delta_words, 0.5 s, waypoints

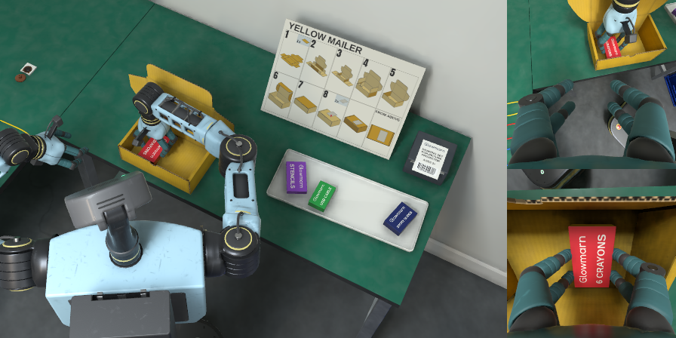R -216 1655 1067, 0 100 0, -88 1 47, 50, tips 18 -32 131, 19 34 131, -19 33 131, -19 -32 131. L -414 1500 949, 42 77 49, 76 0 -65, 50, tips 19 33 131, 19 -33 131, -19 -33 131, -19 33 131. Base. Camera 1692, 4 86 51, 100 -4 0

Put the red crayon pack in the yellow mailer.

R right 1 down 12 tipaway 0 close 14t500513497i500480496m500479495r500520495 L right 0 tipaway 0 open 1i500499500m500500500r500500500 B500500500
